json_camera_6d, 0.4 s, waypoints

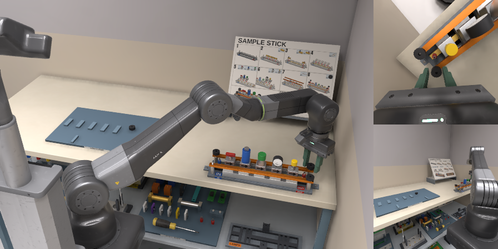R 426 141 1377, 1 84 54, -64 -41 65, 35. Base. Camera 933, -1 -84 -54
{"arm": {"position": [0.426, 0.141, 1.377], "rotation": [-0.769, 0.348, -0.536, -0.639, -0.411, 0.650], "gripper": 0.035}, "base": [0.000, 0.000, 0.000]}

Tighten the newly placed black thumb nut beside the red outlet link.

{"arm": {"position": [0.426, 0.141, 1.377], "rotation": [-0.025, 0.542, -0.840, -1.000, -0.005, 0.027], "gripper": 0.029}, "base": [0.000, 0.000, 0.001]}
